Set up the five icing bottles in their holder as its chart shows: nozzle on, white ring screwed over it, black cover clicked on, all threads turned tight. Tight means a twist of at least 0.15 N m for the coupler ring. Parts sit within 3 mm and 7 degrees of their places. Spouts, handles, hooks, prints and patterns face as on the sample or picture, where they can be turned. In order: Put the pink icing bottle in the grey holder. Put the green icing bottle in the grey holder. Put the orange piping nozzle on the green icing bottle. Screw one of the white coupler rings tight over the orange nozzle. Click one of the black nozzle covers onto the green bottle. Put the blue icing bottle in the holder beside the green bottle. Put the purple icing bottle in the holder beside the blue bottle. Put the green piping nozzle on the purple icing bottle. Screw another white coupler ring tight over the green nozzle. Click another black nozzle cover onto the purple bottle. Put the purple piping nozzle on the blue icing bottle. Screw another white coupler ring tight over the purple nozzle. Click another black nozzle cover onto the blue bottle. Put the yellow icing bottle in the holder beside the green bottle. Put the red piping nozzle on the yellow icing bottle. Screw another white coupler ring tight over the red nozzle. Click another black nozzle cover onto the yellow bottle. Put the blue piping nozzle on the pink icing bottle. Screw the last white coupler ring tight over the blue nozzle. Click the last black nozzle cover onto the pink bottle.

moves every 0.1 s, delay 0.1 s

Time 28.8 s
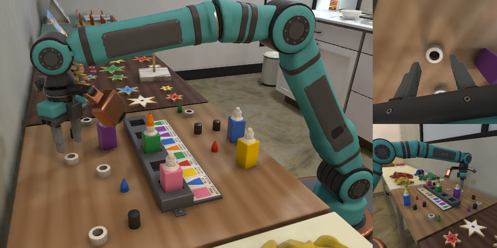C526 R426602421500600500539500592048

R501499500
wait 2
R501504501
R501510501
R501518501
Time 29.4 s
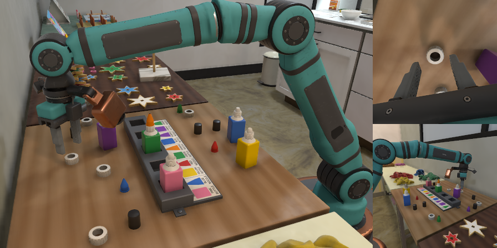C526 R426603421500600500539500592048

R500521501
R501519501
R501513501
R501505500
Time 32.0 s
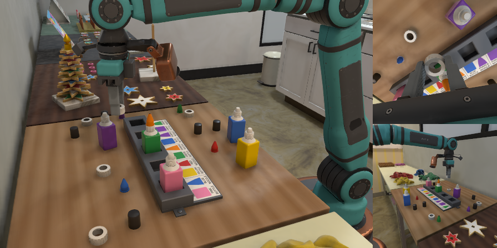C526 R460577424499600500502500600032

R542495504500490500500
R533500503500492500500
R521503502500494500500
R512505501500495499500
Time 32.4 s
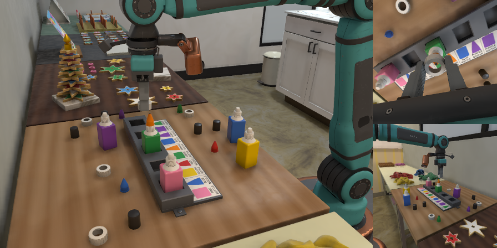C526 R474576425499600500490500599032

R505504501
hold
hold
hold
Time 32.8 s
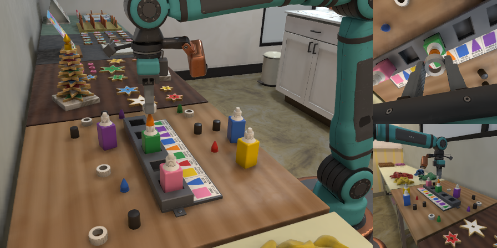C526 R476577426500600500486500599032

R501503500
R501508500500499500500
R501514500
R501517500
R501517501
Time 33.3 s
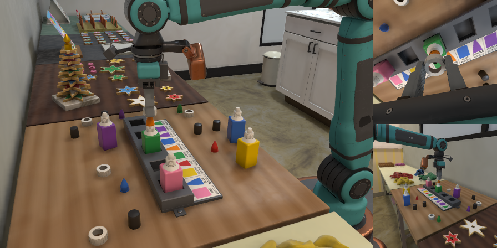C526 R476580425500600500485500599032

R501515501
R501511501
R501508500500503500500
R501504500500516500500
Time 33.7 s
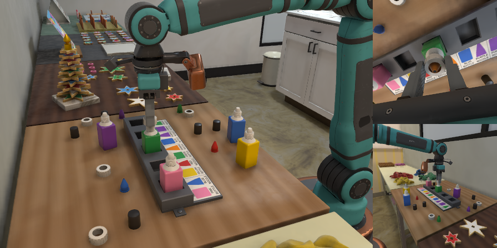C526 R476586426500600500485500599032

R501501500500532501500
R501501501500549500500
R501501501500559500500
R500501501500564500500
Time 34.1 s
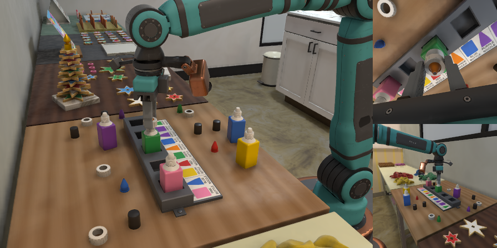C526 R476587426500600501519500598032

R500501500500565500500
R500501500500565500500
R501501500500565501500
R501501501500566501500
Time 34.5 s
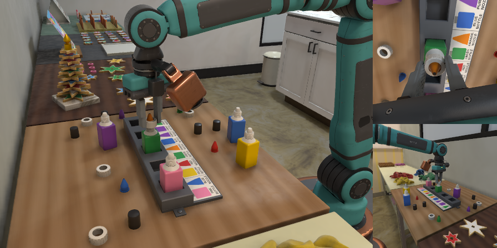C526 R476587426501600501585499553032

R501501501500566501500
R501501501500566501500
R501501500500565501500
R501501500500565501500
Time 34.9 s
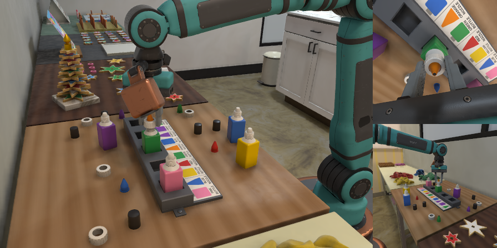C526 R476587426501600500596499473032

R501501500500565500500
R501501500500566500500
R501501500500566500500
R501501500500566500500
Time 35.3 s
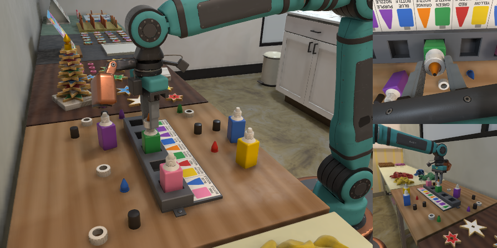C526 R476587426501600500545499411032

R501501500501565500500
R501501500501565500500
R501501500500565500500
R501501501500566500500
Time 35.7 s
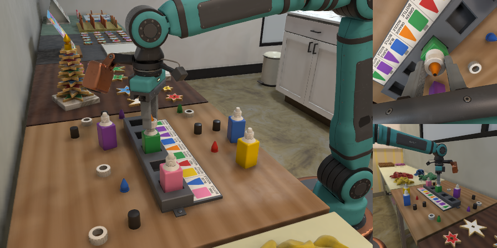C526 R476587426500600500454500411032

R501501501500566500500
R500501500500565500500
R501501500500565499500
R501501500500565499500
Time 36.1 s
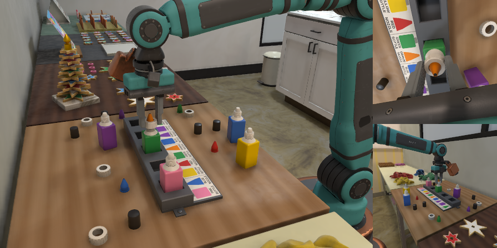C526 R476587426499600499407499464032

R501501500500566500500
R501501500500566500500
R501501500500564499500
R501501500500558499500
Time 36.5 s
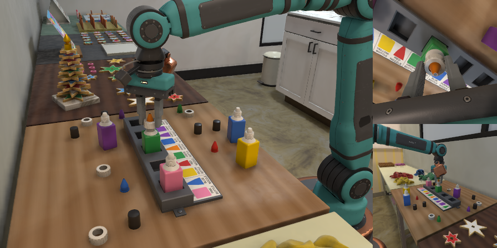C526 R476588426499600500411499545032

R501501500500546499500
R501501500500515500500
R501501500500482500515
R501501500500455500500
